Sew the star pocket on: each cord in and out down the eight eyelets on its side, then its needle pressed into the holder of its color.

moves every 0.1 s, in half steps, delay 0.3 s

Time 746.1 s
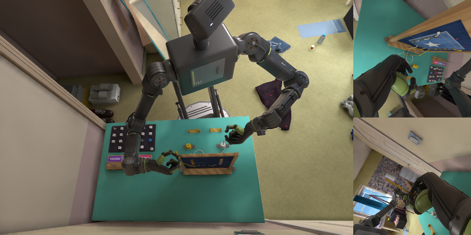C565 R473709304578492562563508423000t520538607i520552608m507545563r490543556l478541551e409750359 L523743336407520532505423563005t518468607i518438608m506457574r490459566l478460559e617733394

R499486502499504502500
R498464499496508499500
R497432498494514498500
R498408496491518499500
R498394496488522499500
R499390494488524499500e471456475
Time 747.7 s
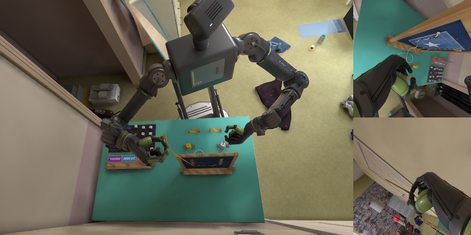C565 R473650297598500518518486403000t518538607i520552608m507545563r490543556l478541551e395719344 L523743336407520532505423563005t518468607i518438608m506457574r490459566l478460559e617733394

R508394489485534497500
R509398487484534498500
R509404487484532498500
R508412489487530498500
R507432493490524497500
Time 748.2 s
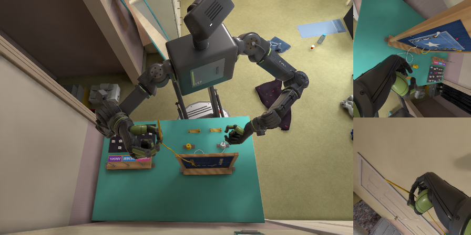C565 R474621292599498489489472405000t518538607i520552608m507545563r490543556l478541551e397698335 L523743336407520532505423563005t518468607i518438608m506457574r490459566l478460559e617733394

R505452496491516499500
R503474500496508499500
hold
hold
hold
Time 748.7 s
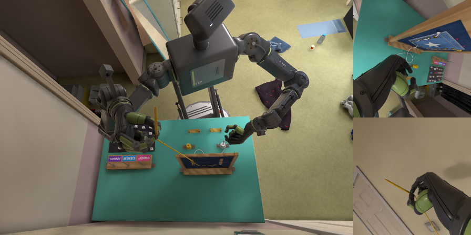C565 R476601287594494466466462414000t518538607i520552608m507545563r490543556l478541551e408684327 L523743336407520532505423563005t518468607i518438608m506457574r490459566l478460559e617733394

hold
hold
R507516500498498506500 L497502500488504499500
R512536497498496513500 L491504499478508497500
R517558493497496522500 L487508498471510496500
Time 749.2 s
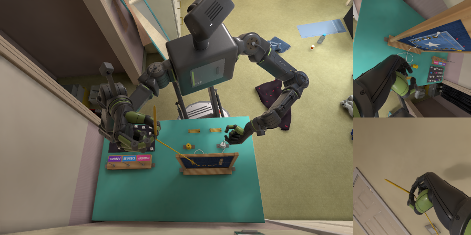C565 R476600287593494465465462415000t518538607i520552608m507545563r490543556l478541551e409683326 L523743336407520532505423563005t518468607i518438608m506457574r490459566l478460559e617733394

R524574490495494528500 L486508495466512496500
R525586489494490530500 L486510495465512494500
R527590490491488530500 L486510495465512494500
R527592490490488527500 L486510495466512496500
R527594490489486526500 L488508496466512496500
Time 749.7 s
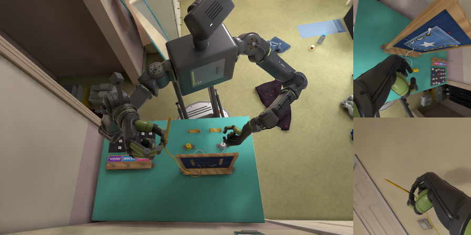C565 R479613285594507468474455415000t518538607i520552608m507545563r490543556l478541551e405689328 L521745335410529534509437577005t518468607i518438608m506457574r490459566l478460559e616735394

R524596490487486525500 L488508496466512496500
R523596492487486522500e477532525 L486510495463512496500
R523596492487484522500e481528523 L486510495463512496500
R520596492486482520500e485530521 L488510496466512496500
R520598492486482520500 L489510495466514496500
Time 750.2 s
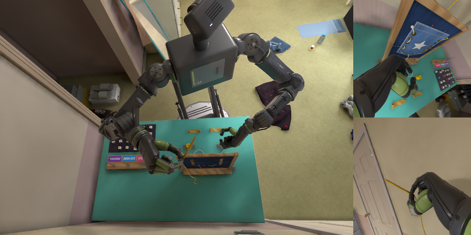C565 R486640281593529477498443418000t518538607i520552608m507545563r490543556l478541551e399700334 L517748333416544532517464592005t518468607i518438608m506457574r490459566l478460559e613738394

R520600492484482518500 L487510493466514496500
R519598494483480517500 L487510493466512496500
R519600494484480516500 L487510493466512496500
R518600496482480514500 L487510493466514496500
R518600496482478514500 L487510493463514496500
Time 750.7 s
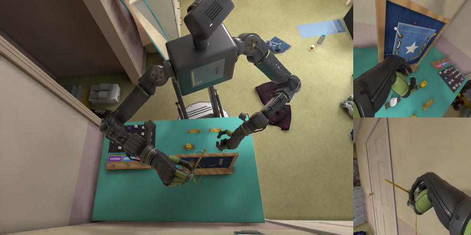C565 R492668279589543487522434428000t518538607i520552608m507545563r490543556l478541551e395709339 L514752331422557526528495596005t518468607i518438608m506457574r490459566l478460559e611741395

R517600497483476513500 L487512493463514496500
R517600497482476512500 L487510493466514496500
R516602499480474510500 L487510493466512496500
R514602498481474509500 L487512493466514496500
R514600498481474509500 L487512493466514496500
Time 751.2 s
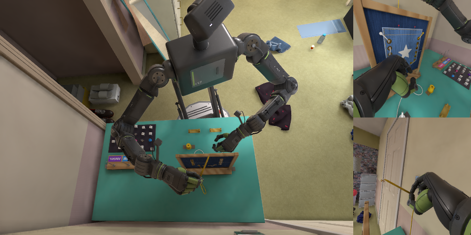C565 R496696277585553498543428445000t518538607i520552608m507545563r490543556l478541551e402726340 L510756328427566515540525588005t518468607i518438608m506457574r490459566l478460559e608744395

R513600499481472509500 L489510492465514497500
R513600499483472507500e546520486 L487512493465514497500
R513600499481472506500e546512484 L489512492465514494500
R512600501481470506500 L489512492465514494500
R510600503482470504500 L489512492466516496500
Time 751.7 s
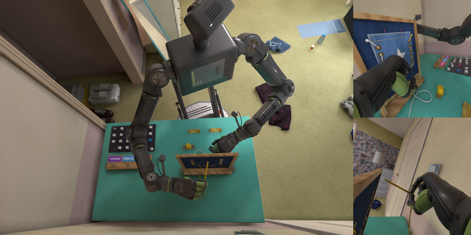C565 R499724276580560508559425471000t518538607i520552608m507545563r490543556l478541551e416739340 L506759325430572502552549570005t518468607i518438608m506457574r490459566l478460559e605746394

R510594503482472504500 L487512491466516496500
R509582501485474504500 L487512491463514496500
R506560502488480503500 L489514492463514496500
R505540503492486501500 L490512490466514496500
R500520503 L490510493471512496500
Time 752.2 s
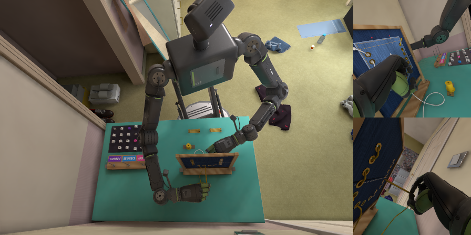C565 R501752275574565519566425501000t518538607i520552608m507545563r490543556l478541551e431741334 L503763321432573488562565544005t518468607i518438608m506457574r490459566l478460559e598751393

R500504503 L492508494478510497500
R500498503 L495504497487506498500
R500498503499500502500
hold
R502496501
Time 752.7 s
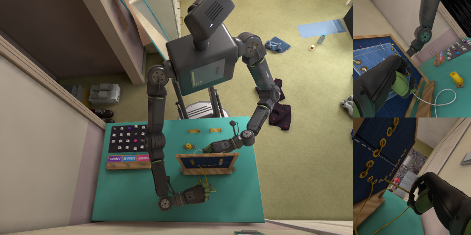C565 R502762275571567523566426513000t518538607i520552608m507545563r490543556l478541551e439738329 L500767318433570475568572517005t518468607i518438608m506457574r490459566l478460559e591756393

hold
hold
hold
R503512500500504500500
R503524495498508499500
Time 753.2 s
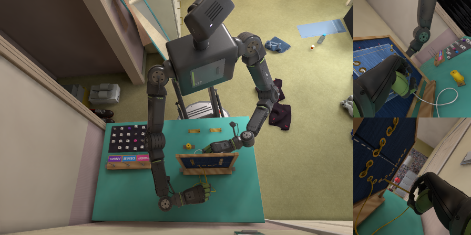C565 R502762274571567522566426513000t518538607i520552608m507545563r490543556l478541551e439738329 L500767317433569474568572515005t518468607i518438608m506457574r490459566l478460559e590756393

R503522507497506500500
R499510522497504500500
R496502527
R496498527
R498498523
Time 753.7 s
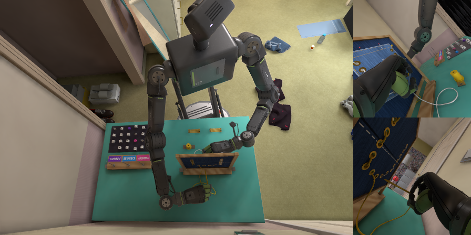C565 R503767275571567519567426511000t518538607i520552608m507545563r490543556l478541551e439739330 L500767317433569474568572515005t518468607i518438608m506457574r490459566l478460559e590756393

R499498522
R501496526500492500500e489502505
R505496531498484499500e498494496
R508496537497480500500
R507496539496478502500
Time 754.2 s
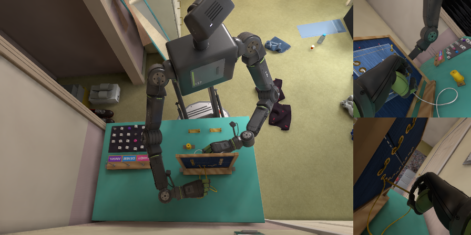C565 R502767282571567520566426512000t518538607i520552608m507545563r490543556l478541551e432745337 L500767317433569474568572515005t518468607i518438608m506457574r490459566l478460559e590756392

R500498542499484502500
R493498544500492500500
R488500541
R490500535
R493500520
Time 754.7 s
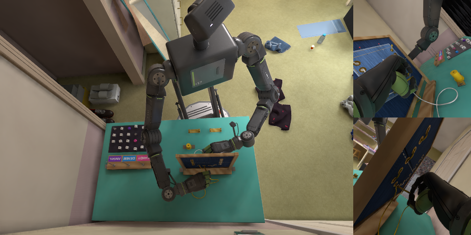C565 R502767291567568529564427523000t518538607i520552608m507545563r490543556l478541551e432745337 L500767317433569474568572515005t518468607i518438608m506457574r490459566l478460559e590756393

R499498509
hold
hold
hold
hold
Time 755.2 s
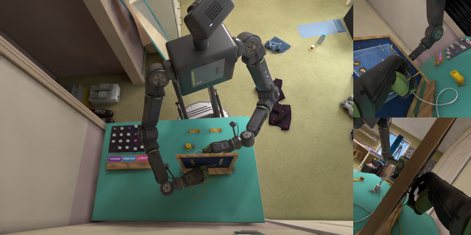C565 R500767297567568529564427524000t518538607i520552608m507545563r490543556l478541551e427748343 L500767317433569474568572515005t518468607i518438608m506457574r490459566l478460559e590756393

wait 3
R502498501499500502500 L486500500500498500500
L472502495500496500500
L467506494
L470508494498498499500e483500486
L476510495
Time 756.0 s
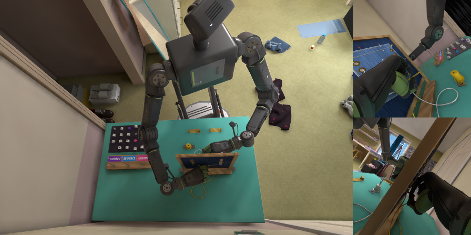C565 R500767297567569529564427524000t518538607i520552608m507545563r490543556l478541551e427748342 L497767317433569474568572515005t518468607i518438608m506457574r490459566l478460559e588757392

L485510497
L493508500
hold
hold
Lt500496500i501505500
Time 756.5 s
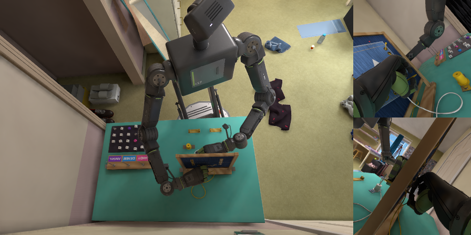C565 R500768297567569529565427524000t518538607i520552608m507545563r490543556l478541551e427748342 L491770315434570473568571516005t518468607i518438608m506457574r490459566l478460559e584757389

hold
Li501505500
Lt500498500i500505500
Li500505500
Lt499498500i500505500
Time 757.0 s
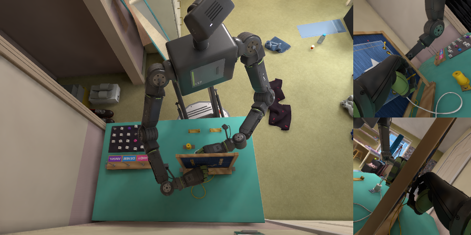C565 R500768297567569529565427524000t518538607i520552608m507545563r490543556l478541551e427748342 L491771315434570472568571516000t518464607i519442608m506457574r490459566l478460559e584757389

Lt500498500
Lt500500499i500501499
Lt501497497i501504497m500500499r500500499l501500500
Lm500500498r500500497l501500498
Lt501496498m500500497
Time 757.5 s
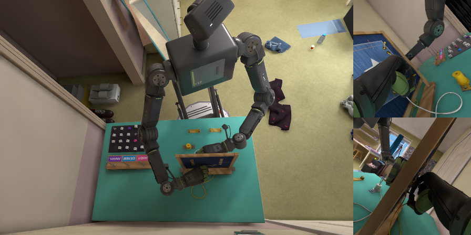C565 R500768297567569529565427524000t518538607i520552608m507545563r490543556l478541551e427748342 L491771315434570473568571516000t517463607i519447609m506457574r490459566l478460559e584757389

Li501505498r500500497l500500497
Lt500495498m500500497r500500497
Lt500494497i501506497m500500497l500500498
Lt501493496i501506496r500500497l500499498
Lt501492496i501507496m500500497
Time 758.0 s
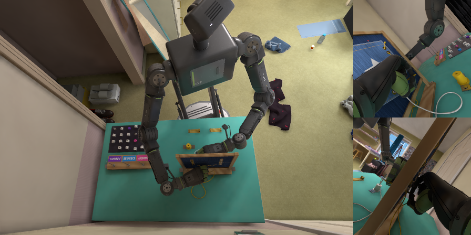C565 R500768297567569529565427524000t518538607i520552608m507545563r490543556l478541551e427748342 L491771315434570472568571516000t518463606i519447608m506457570r490459563l479460556e584757389

hold
Rt499507496i501492494 Lt501491495i502508495m500499498r499499498l500499498
Rt500502499i500497498
Rt500499500i500501500 Lt501489494i500509494m500499498r500499498
Rt500497500i500503500
Rt500494501i500505500 Lm500499498r500499498l500500499
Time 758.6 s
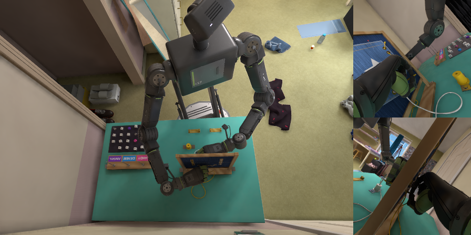C565 R500768297567569529564427524000t518538607i520552608m507545563r490543556l478541551e427748342 L491771315434570472568571516000t518463606i521448608m506457566r490459559l478459554e584757389

Rt500492501i499511500m500499505r500498503l500500503
Rt500497500i499510500m500498507r500499503l500499503
Rt499500499i498507499m500498508r500498506l501498506
Ri499500500m499500506
Rm499501504l500500503
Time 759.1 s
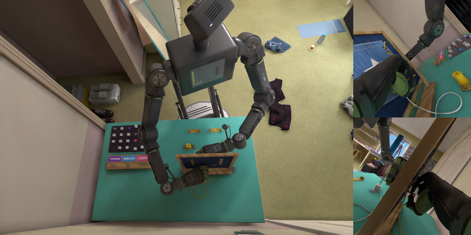C565 R500767297567569529565427524004t518532607i519558608m507544564r490543557l478541552e427748342 L491771315434570473568571516000t516462606i520448608m506455564r490458557l478458552e584757389

R499496502m500501503r500500502l500500502
R491486496r500500502
R483476490m500500501r500500502 L501498506
R479470478r500500502l501500501 L495498521
R476468465501502498500 L489500539
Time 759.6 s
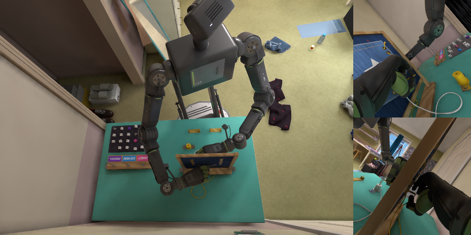C565 R500767297567569529565427524006t517532606i518563608m506543573r490541563l478540558e427748342 L491771315434570473568571516000t516462606i520448608m506455564r490458556l478459552e584757389

R465464463502508497500 L489498553502500501500t504489495m500500499r500499499l500500499
R452462468505514493500 L491490557503498502500
R431460483508522489500 L501464543514498505500
R412456496512530487500e429502545 L519434521526498509500
R405450509512530484500e421500559 L533412506533498512500
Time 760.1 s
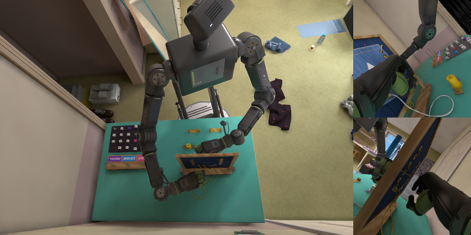C565 R493760289568568528564426521006t517532606i518562608m506543574r490541565l479539559e426744338 L489771322433570473568571516000t516462606i520448608m506455563r490458556l478458551e586759393

R407448517508524481500e429498562 L539402501538498515500e547456472
R412448531506520485500 L541400497540498516500
R417452544504514488500 L542400493540498516500
R427466564498506496500 L541400490540496516500
R440484580493498507500e456496572 L543402489543496516500
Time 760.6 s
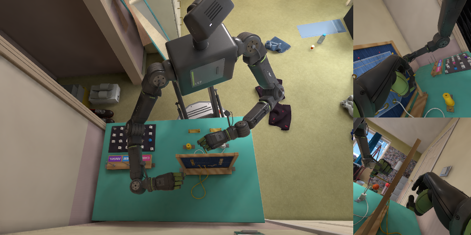C565 R471747288582555516556417500006t517532606i518562608m506543574r490541565l479539559e408743350 L494753328428568488561571535000t517462606i519448608m506455563r490457556l478458551e597751392

R457512587487490518500 L544402487543498516500
R472538588486484527500 L544404483540498516500
R481552578485480531500 L545406478540498516500e525450476
R487554567485480531500 L546406476543496516500
R490544549490484525500 L547408472543496516500
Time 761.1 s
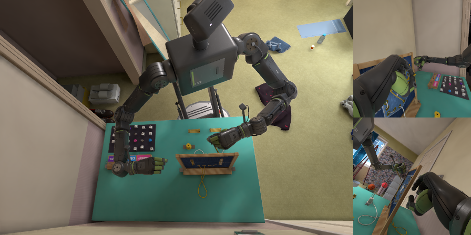C565 R453742305581557510557418501006t517532606i518562608m506543574r490541565l479539559e393741370 L505726325419557511551559563000t517462606i519448608m506455563r490457556l478458551e606739385

R493530534493488517500 L545412471543498519500
R497514518 L546414466546498518500
L547416462546496518500
L549424456548496519500
L545438454549496518500
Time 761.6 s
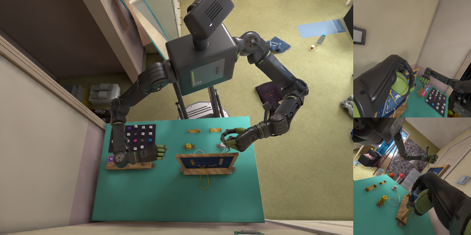C565 R448756321563577513574436520006t517532606i518562608m506543574r490541565l479539559e388737379 L518699317410533530540533585000t517462606i519448608m506455563r490457556l478458551e611724377

R500498503 L531470456544498517500e497472483
L518502461538498515500e494488488
L507524473527498510500e491508496
L499530487514498505500
L498520499
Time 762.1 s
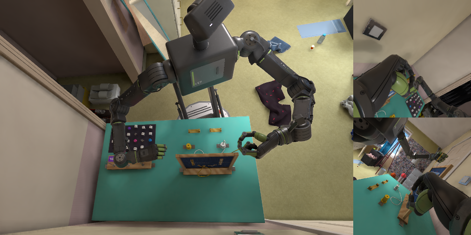C565 R448756321563577513574436520006t517532606i518562608m506543574r490541565l479539559e388737379 L528683305407507535535502594000t517462606i519448608m506455563r490457556l478458551e611716373

L500506503
Lt505490494i502510493
L500498503500500500500
hold
hold
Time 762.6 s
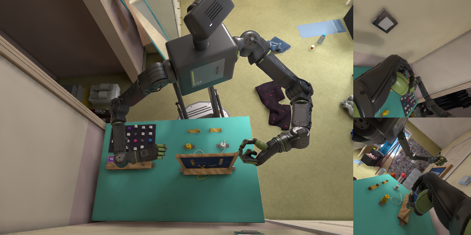C565 R448756321563577513574436520006t517532606i518562608m506543574r490541565l479539559e388737379 L528688301406498534534491593000t517462606i519448608m506455563r490457556l478458551e610718372

hold
hold
hold
Lt502490495
hold
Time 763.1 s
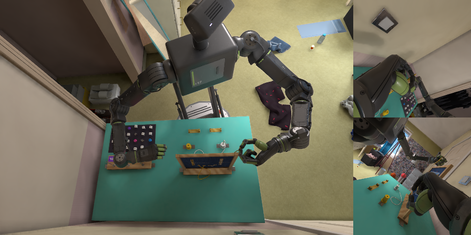C565 R448756321563577513574436520006t517532606i518562608m506543574r490541565l479539559e388737379 L528688301406498534534491593000t519462606i519448608m506455563r490457556l478458551e610718372

hold
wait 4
L501500506492500504500
L500502507485500511500
L499504509478502514500
L499504509475502514500
